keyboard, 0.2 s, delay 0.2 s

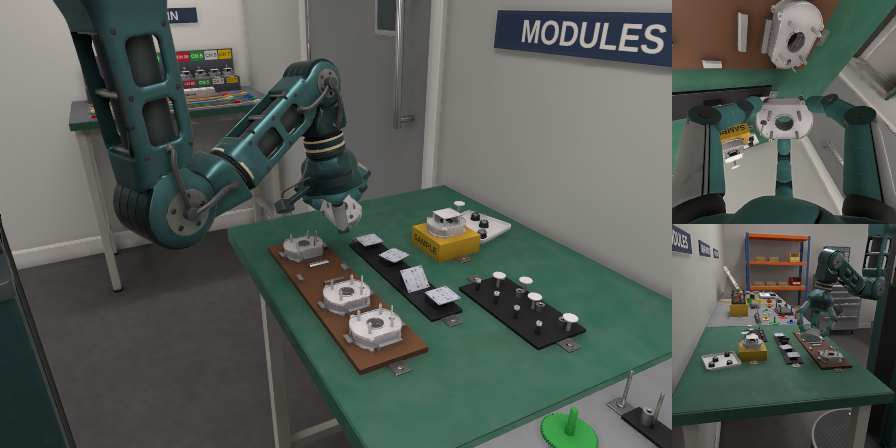R -3 333 789, 9 79 61, -17 -59 79, 59, tips 0 -37 152, 33 19 152, -33 19 152. Base. Camera 429, -1 42 91, 100 2 0

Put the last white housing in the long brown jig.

> a6 f6 s19 k7 q15 l5 x15
